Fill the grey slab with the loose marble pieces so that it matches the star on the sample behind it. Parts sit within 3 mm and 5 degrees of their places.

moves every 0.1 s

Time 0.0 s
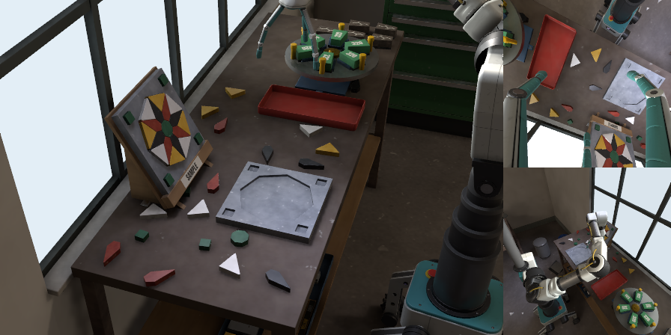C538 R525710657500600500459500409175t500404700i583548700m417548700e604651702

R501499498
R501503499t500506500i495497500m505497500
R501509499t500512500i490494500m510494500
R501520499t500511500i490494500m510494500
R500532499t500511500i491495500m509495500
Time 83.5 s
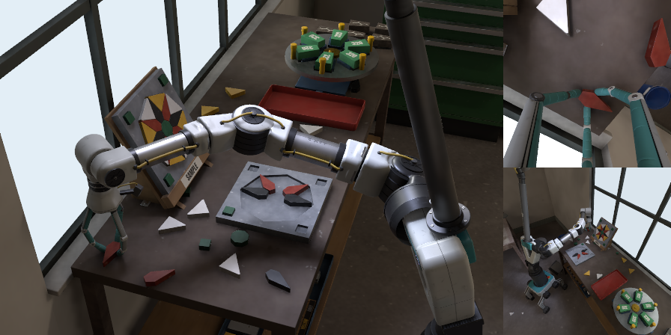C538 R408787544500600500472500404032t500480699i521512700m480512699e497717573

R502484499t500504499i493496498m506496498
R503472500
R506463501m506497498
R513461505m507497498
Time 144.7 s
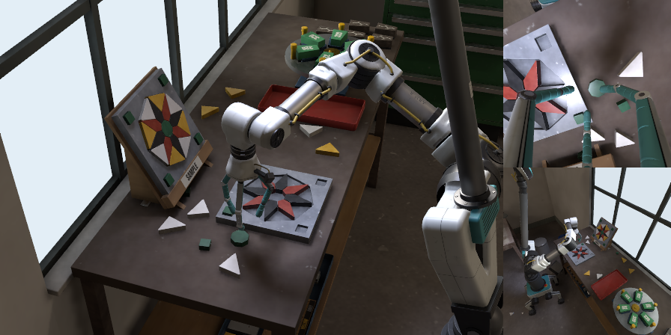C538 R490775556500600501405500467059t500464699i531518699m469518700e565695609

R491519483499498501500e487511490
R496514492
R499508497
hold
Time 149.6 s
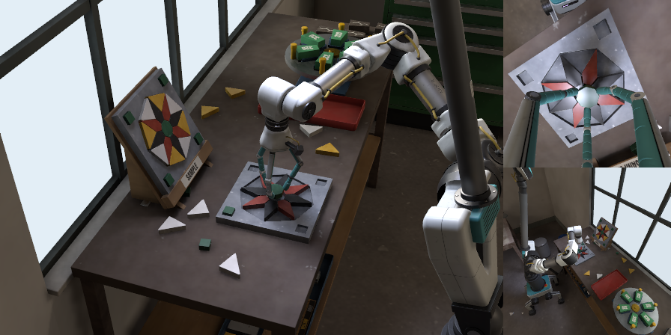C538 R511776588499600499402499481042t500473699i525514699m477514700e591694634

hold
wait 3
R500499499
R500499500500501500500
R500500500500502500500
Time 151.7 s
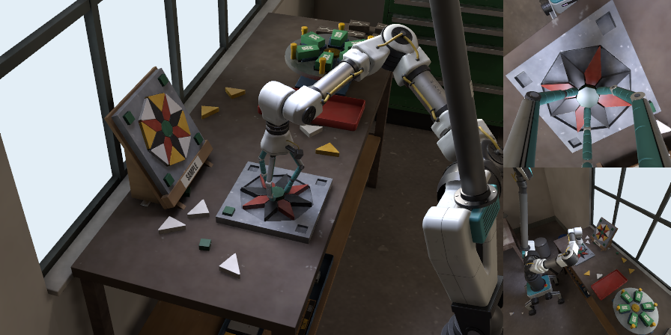C538 R512779590500600500401500484042t500473699i525514699m477514700e591695635

Rt500502500i498499500m502499500
Rt500499500i501500500m500501500
Rt500499500i501500500m499501500
Rt500498500i502501500m499501500
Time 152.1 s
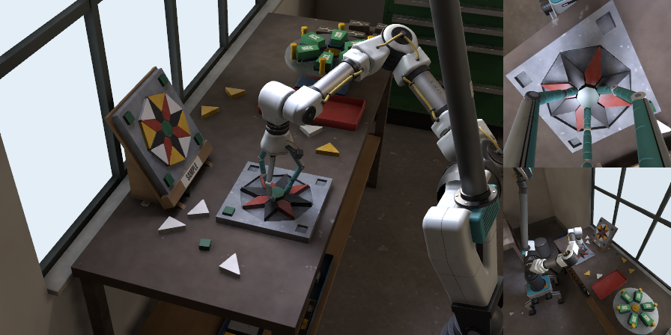C538 R512779590500600500401500484045t500472699i526515700m475515700e591695635

Rt500497500i502501500m497501500
Rt500497500
Rt500498500
Rt500499500
Rt500499500
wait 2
R499492499t500502499i497499499m503498499
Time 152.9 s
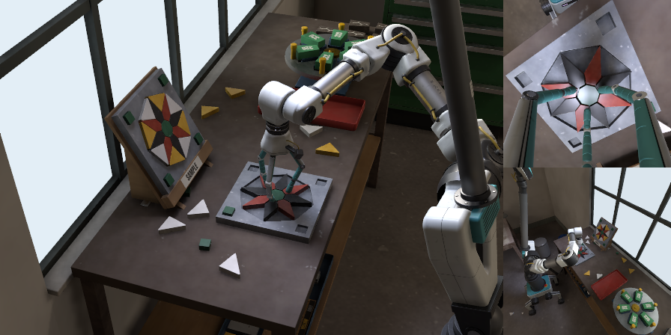C538 R512779590500600500401500484051t500468699i528516700m473516700e591695635

R495485498500499500500t500506499i492496498m508495498
R482481495500497500500t500501500i499499500m502499500
R467482492500495500500t500504500i495497499m505497499e473497481
R450487488500492500500t500499501i503502501m497502501
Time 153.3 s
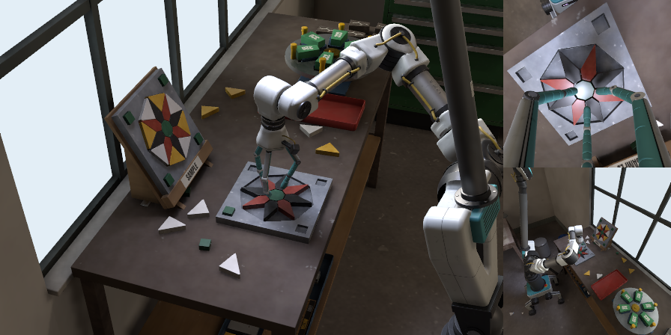C538 R508775589500600500402500481041t500472699i523513699m478513699e588694633

R437492486500490500500
R431496484501488501500i503502501m496502501
R428498484501487501500
R428499484501487501500e443521448
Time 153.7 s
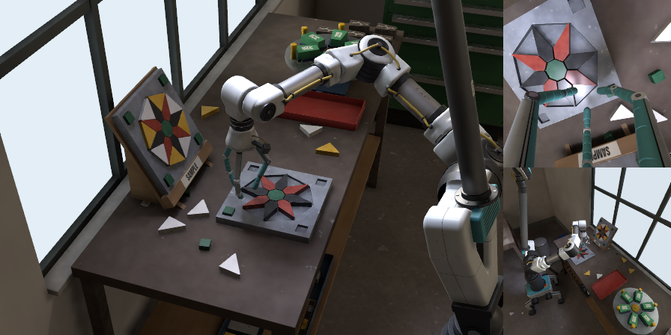C538 R487773585501600500405501470045t500471700i525515699m475514700e572698621

R429501484500487501500e444524442
R436507486500489501500
R446512488500490501500
R464516492501493501500
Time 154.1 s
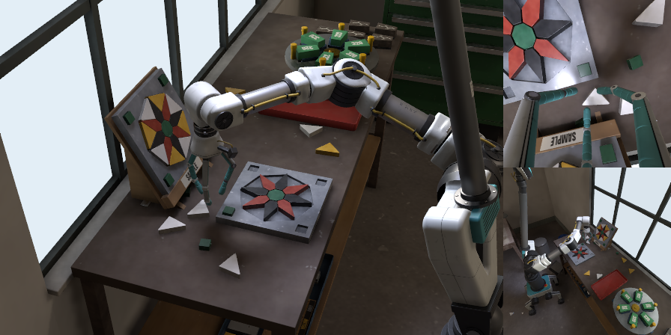C538 R466775580501600499409501458045t500471700i525515699m475514700e555705603

R480518495501495501500
R492514498
hold
hold
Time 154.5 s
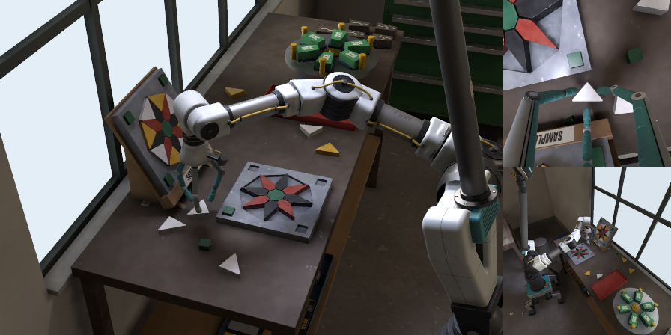C538 R461780579501600500411501454045t500471700i525515699m475514700e551710598

hold
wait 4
R501500499
hold
hold
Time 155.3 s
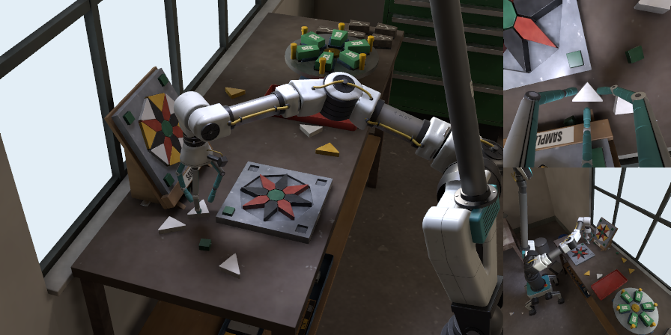C538 R461780579500600500411500454045t500471700i525515699m475514700e552710598

R501500499t500497500i502501500m498501500
R501502499
R501504499i502501500m498501500
R501507499
R501509498
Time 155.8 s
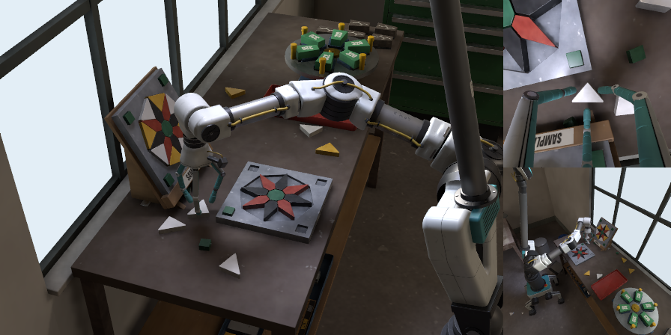C538 R461782579500600500411500454050t500468700i527516699m473516700e552711599

R501510498
R501509499
R501507499
hold
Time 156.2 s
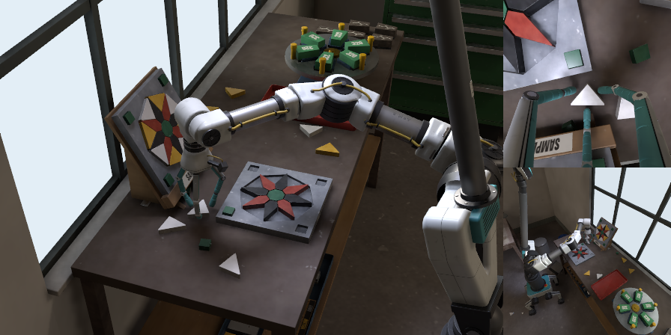C538 R461785579500600500411500454050t500468700i527516699m473516700e551712599

hold
hold
Rt500503500i498499500m503499500
Rt500505500i496498500m505497500
Rt500505500i496498500
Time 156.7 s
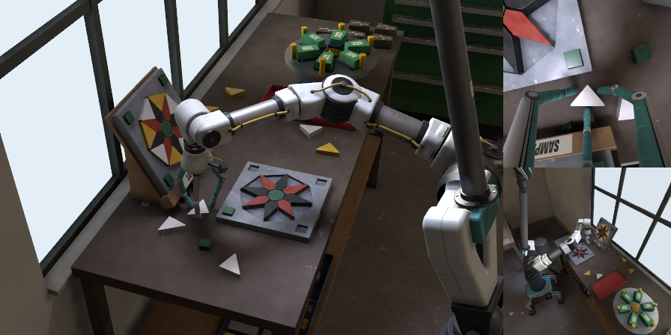C538 R461786579500600500411500454045t500471700i525515699m475514700e551712599

Rt500505500i496498500m504497500
Rt500505500i496497500m505497500
Rt500505500i496497500
Rt500501500i500499500m501500500
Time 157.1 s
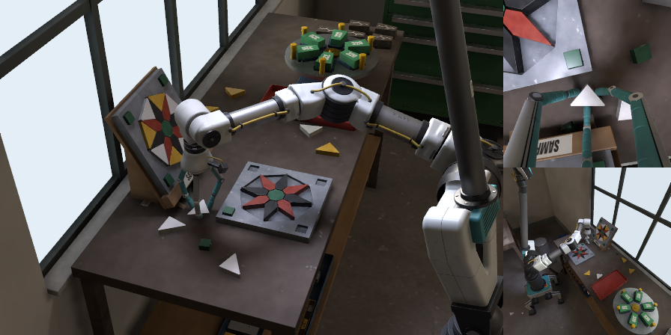C538 R461786579500600500411500454035t500477700i522512700m479512700e551712600

Rt500504498i495497498m506497498
Rt500507498i490495497m510494497
Rt500507498
Ri491496498
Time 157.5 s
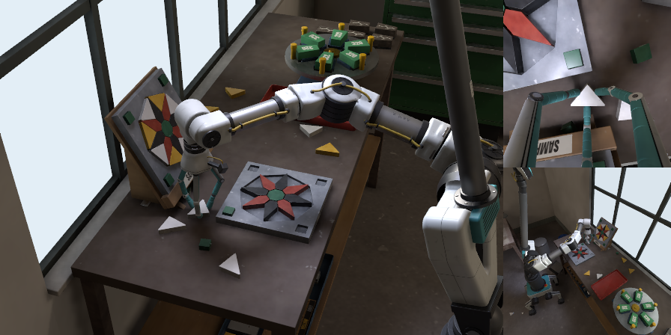C538 R461786579500600500411500454033t500478699i521512699m480511700e551712600

hold
hold
R501492499e498498495
R502485499500501500500e500494495
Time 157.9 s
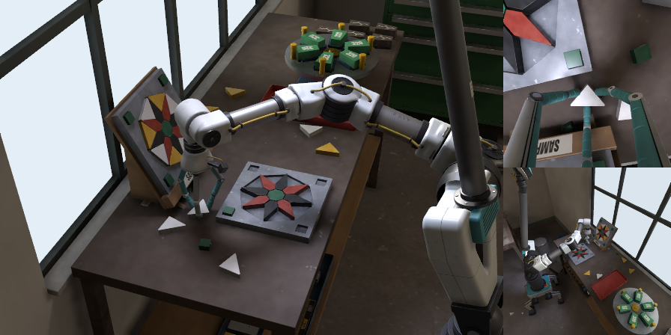C538 R461785579500600500411500454033t500478699i521512699m480511700e551712599

R507476502500505500500e504488500
R515472506500510500500e511484510
R529474515500517500500e522479527
R542479523500522500500e533478542
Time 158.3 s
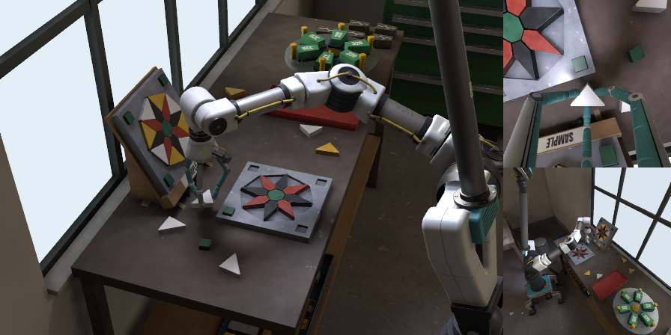C538 R464778581500600500408500462033t500478699i521512699m480511700e555706603

R554486530500528500500e543477551
R561491534500532500500e552479555
R565495536500535500500e555482553
R566498537500536500500e557483548
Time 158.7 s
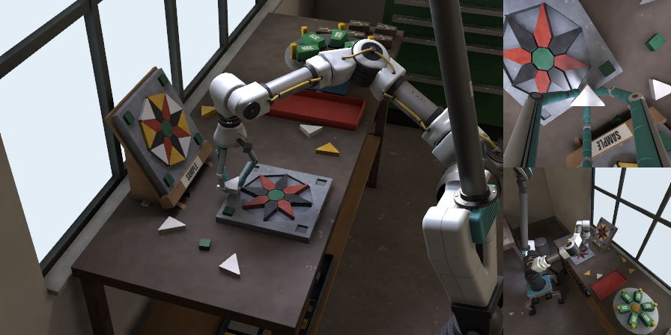C538 R484775593499600501400499498033t500478699i521512699m480511700e570698620

R565499536499536499500
R563500535499534499500
R557500531499529499500e553491531
R548501526500524499500e545494524
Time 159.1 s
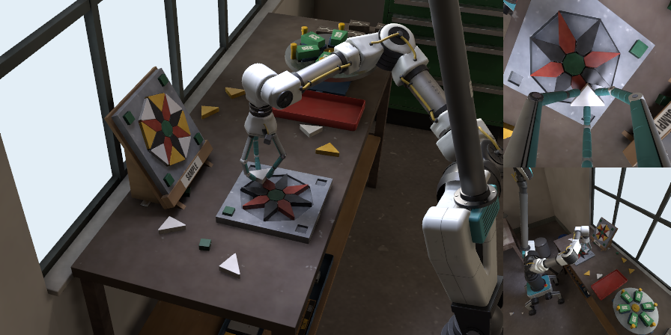C538 R503775605499600500406499533033t500478699i521512699m480511700e589694633

R536503518500517499500
R524506511500512499500
R513505506
hold
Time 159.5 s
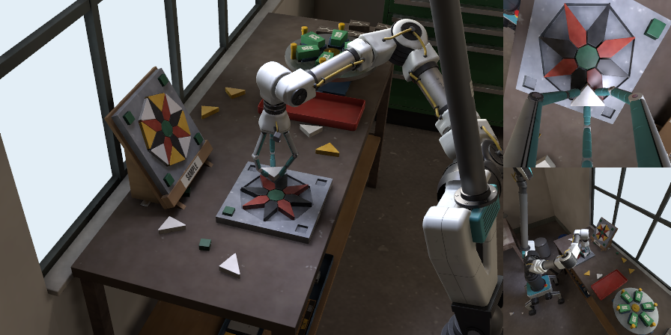C538 R511777609500600500411500545033t500478699i521512699m480511700e598693638

hold
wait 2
R501500499
R501501499
R501502499
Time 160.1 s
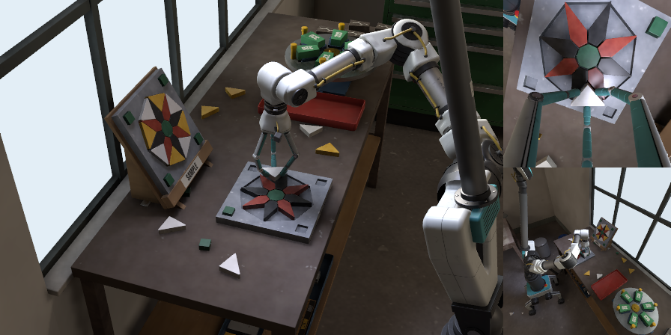C538 R511777609500600500411500545033t500478699i521512699m480511700e598693638

R501503499
R501504498
R501505497
hold
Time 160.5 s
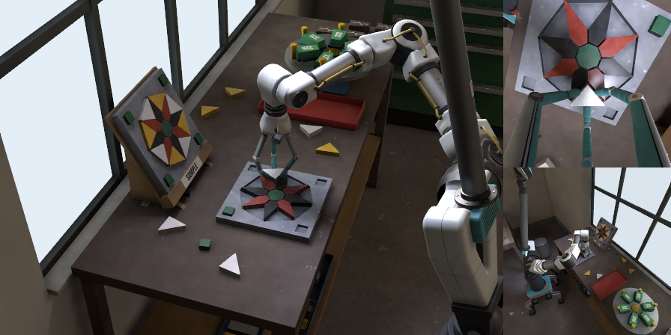C538 R512779609500600500411500545033t500478699i521512699m480511700e598694638

R500501497
hold
hold
hold
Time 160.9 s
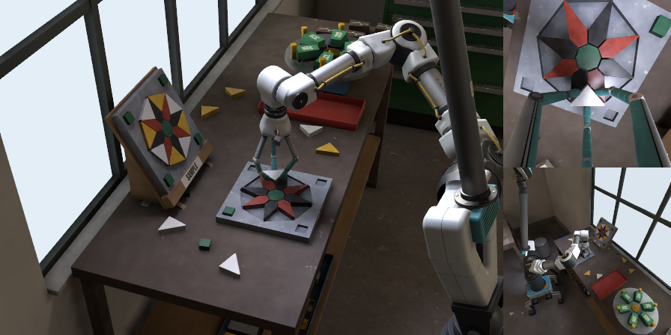C538 R511780609500600500411500545033t500478699i521512699m480511700e598694638

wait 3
Rt500503500i495498499m505497499
Rt500499500i500500501m500500501
Ri501500500m499500500
Rt500498499i501501499m499501499
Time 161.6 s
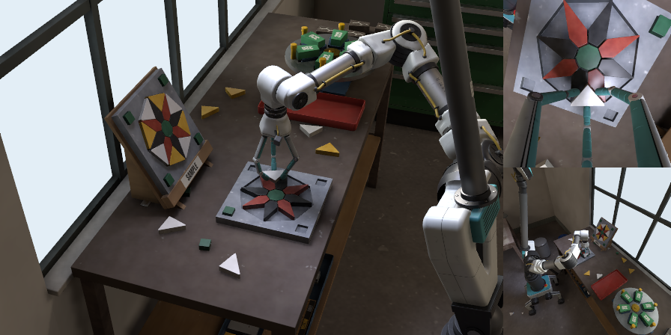C538 R511780609500600500411500545036t500476699i522513700m479512700e598694638

Rt500498500i502501499m499501499
Rt500497500m497502500
Rt500497500
Rt500498500
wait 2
R500492497t500496501i504502501m497502500
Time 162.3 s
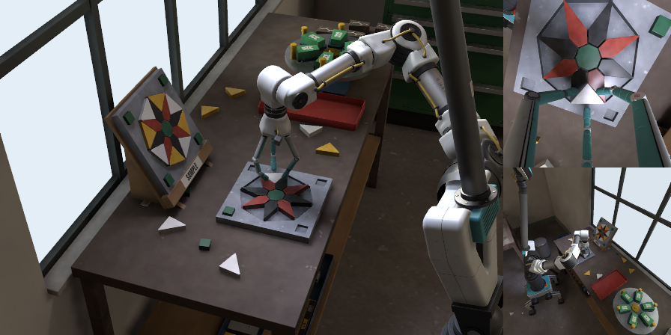C538 R511779609500600500411500545042t500472699i523514699m476514700e598694638

R499487494500499500500
R497483482500494500500t500497500
R495484469501488500500
R492488453501480500500e479494485
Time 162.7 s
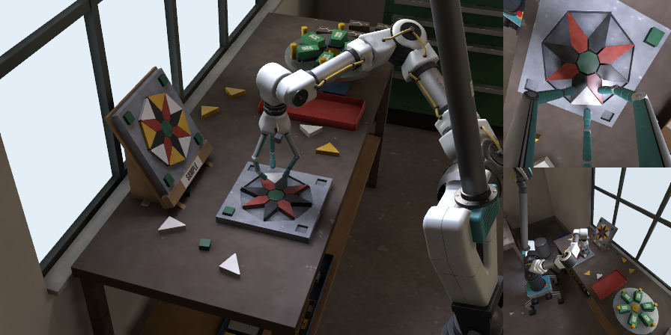C538 R511776605500600500409500541050t500468699i527516700m473515700e597693637

R491492442501474500500e474495482
R490495435500469500500e469497479
R490498433501468499500e466497475
R490501436505470497500
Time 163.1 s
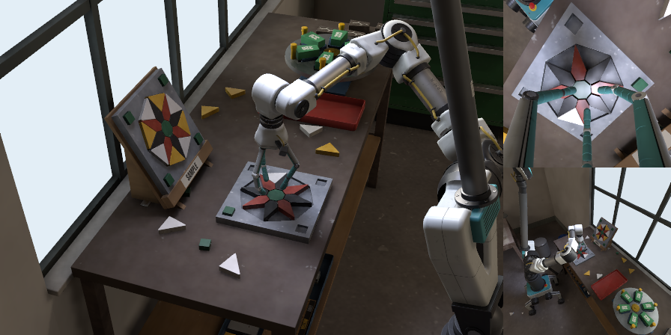C538 R508774587500600501401500512050t500468699i527516700m473516700e588690630

R490504441509474495500
R492507453512480494500
R495511467513486494500
R498509482510492495500
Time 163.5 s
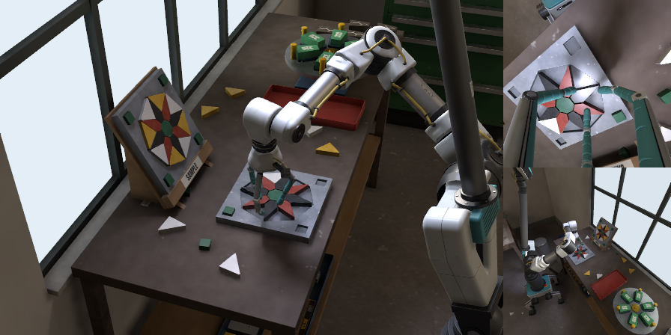C538 R505775573504599511401505489050t500468699i527516700m473516700e575689617

hold
R500501497
hold
hold
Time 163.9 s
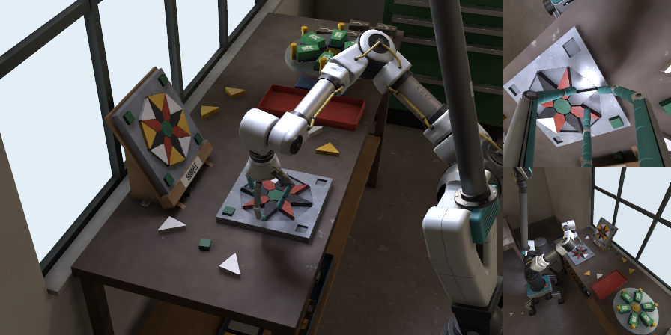C538 R505777570507598518402509485050t500468699i527516700m473516700e571689613

hold
R500501499
R500503499
R500506499
R500506499
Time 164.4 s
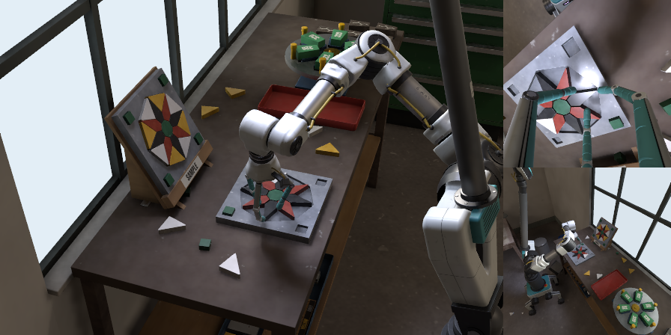C538 R505778570507598518402509485050t500468699i527516700m473516700e571689614

R500505498
R501503499e499500499
R501502500e500500500
R502500501
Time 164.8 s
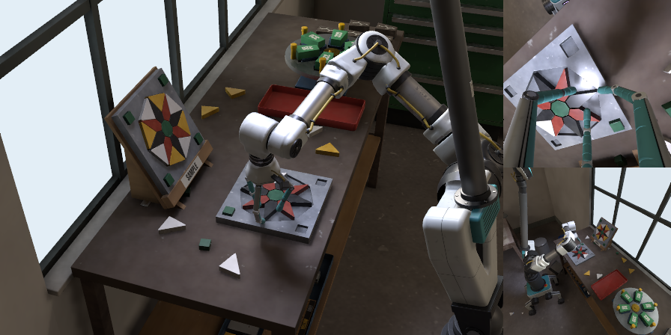C538 R505780570507598518402509485050t500468699i527516700m473516700e571689613

R502500501
R501499502
hold
Ri499500499
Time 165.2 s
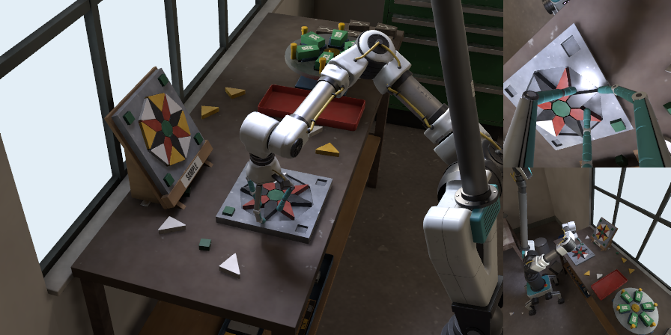C538 R505780571507598518402509485050t500468699i528516700m473516700e571689614

hold
hold
hold
R500492499495499502500
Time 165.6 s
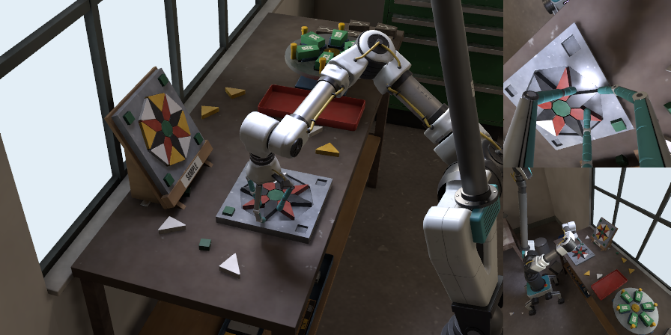C538 R505780571507598518402509485050t500468699i527516699m473516700e571689614

R499485497491496503500
R496481492487488504500
R492483485486479504500
R489487478489472503500
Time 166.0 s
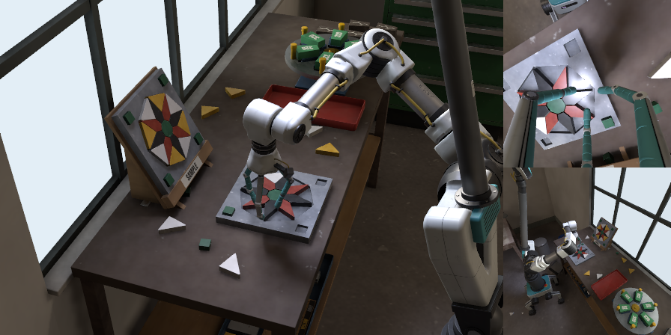C538 R504775568501600505405503470050t500468699i527516699m473516700e575691619

R487491475492469501500e490512500
R486494473496468500500
R486496473498468500500
R487497473500468500500
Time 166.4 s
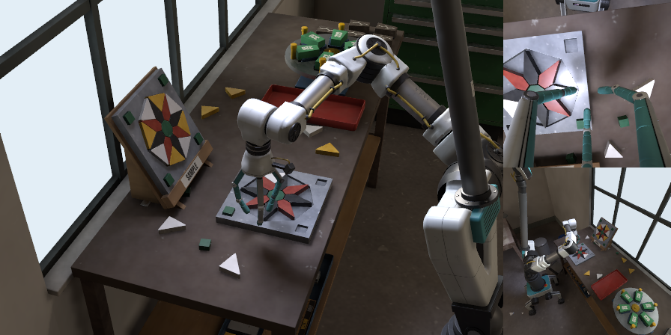C538 R499774560500600500421500439050t500468699i527516699m473516700e571694618

R487498475500468500500
R488498474500467500500
R488499475500467500500e483510485
R488499476500467501500
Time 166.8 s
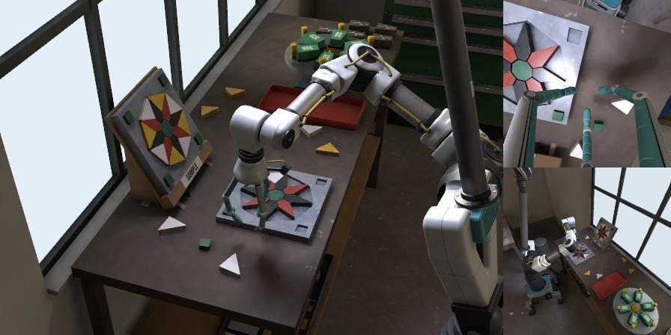C538 R495773552500600500447500415050t500468699i527516699m473516700e565698613

R488499476500467501500
R488499476500468500500
R488499476500468500500
R488499476500468500500
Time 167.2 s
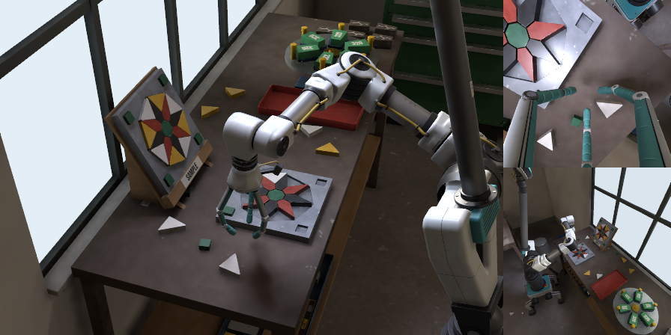C538 R491773545500600500480500402050t500468699i527516699m473516700e560701607

R488500475500467500500e484510480
R488500475500467500500
R487501475500467500500
R487502474500468501500
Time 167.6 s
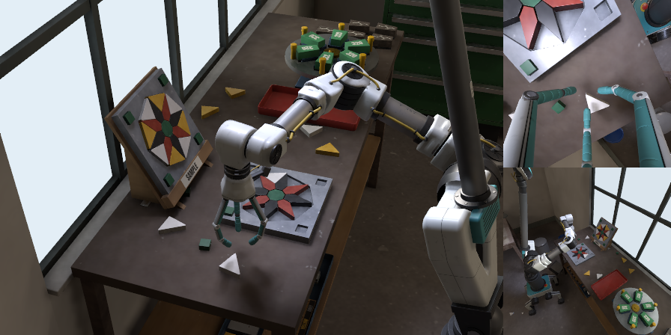C538 R487774537501600500516500401050t500468699i527516699m473516700e555704601

R487503474500468501500
R487506474500468501500
R488510475500468500500e486513477
R491515480500471500500e488516483
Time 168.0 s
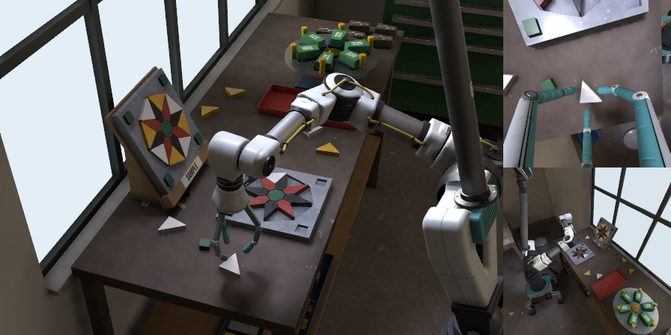C538 R483776530500600500548500412050t500468699i527516699m473516700e550708594

R494517487500475500500e492514490
R498514493500483501500
hold
hold
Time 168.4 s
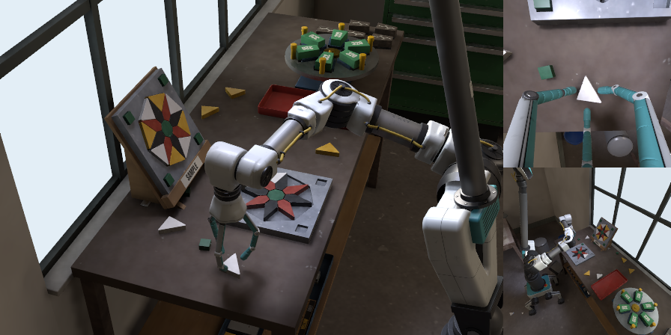C538 R482780527500600500564500423050t500468699i527516699m473516700e549711592

hold
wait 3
R501499500
hold
hold
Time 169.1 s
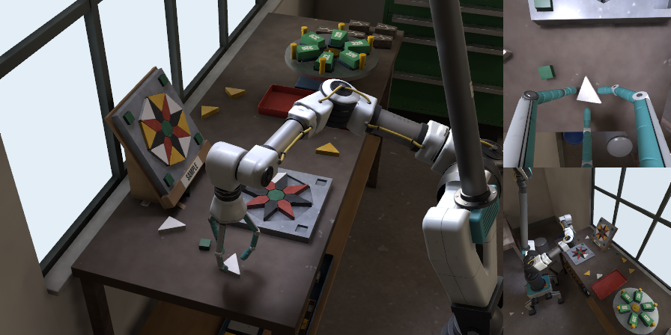C538 R482780528500600500564500423050t500468699i527516699m473516700e549711592

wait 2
R500501499
R500503499
R500505499
R500507499
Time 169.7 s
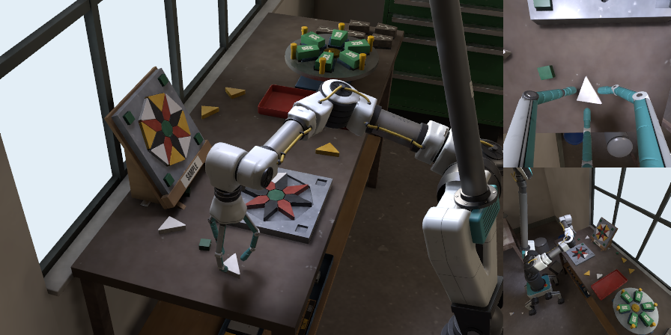C538 R482781528500600500564500423050t500468699i527516699m473516700e549712592

R501509499
R501510499
R501509499
R500507499
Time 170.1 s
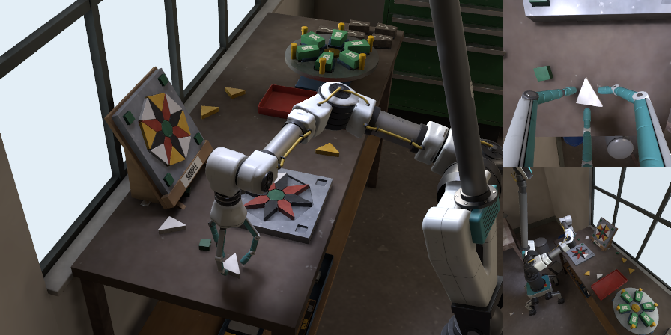C538 R482784528500600500564500423050t500468699i527516699m473516700e548713592

hold
hold
hold
R501499499t500503500i499499501m503498500
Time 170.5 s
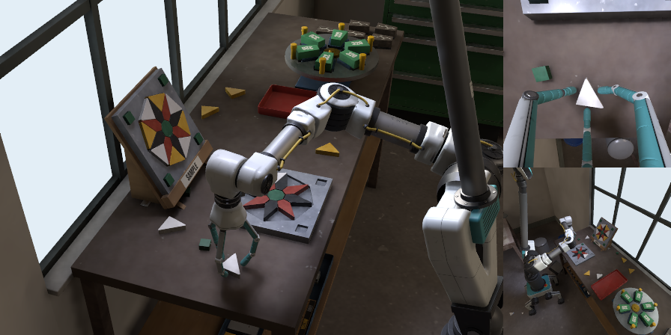C538 R482786528500600500564500423050t500468699i527516699m473515700e548714592

Rt500505500i497498501m505497500
Rt500505500i496498500m505497500
Rt500505500i495497500m505497500
Rt500505500i495497500m505497500
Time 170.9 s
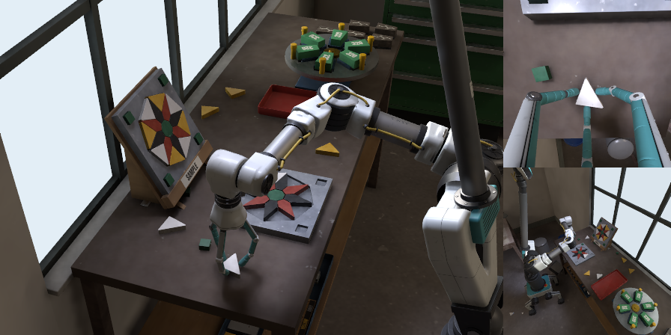C538 R482786528500600500564500423036t500475699i522513700m479512700e548714593

Rt500505500i496497500m505497500
Rt500501500i498499499m502499499
Rt500504498i493496497m507496497
Rt500507498i490494497m510494497
hold
Rm509495497
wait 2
